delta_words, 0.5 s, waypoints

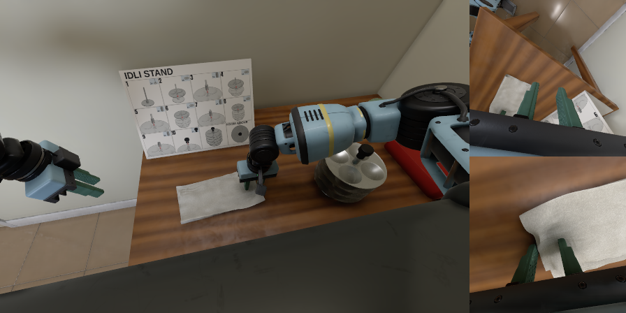R 61 547 288, -4 100 0, -98 -4 -21, 34. L -331 389 202, 21 97 16, -58 -1 81, 29. Base. Camera 563, 0 80 60, 100 0 0

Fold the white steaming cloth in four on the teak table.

R left 1 down 8 close 9 L right 0
